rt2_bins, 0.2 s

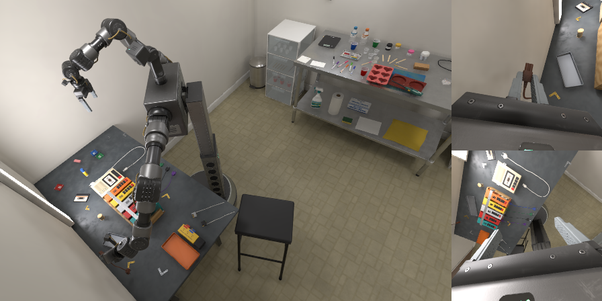R 454 41 657, 0 0 -100, 0 -100 0, 110. L 388 772 304, 81 -9 -57, -46 -70 -54, 18. Base. Camera -288 1184 1511, 2 -62 -78, -99 8 -10

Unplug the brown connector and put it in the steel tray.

0 128 128 128 128 128 128 0 143 130 103 127 118 116 254 128 128 128
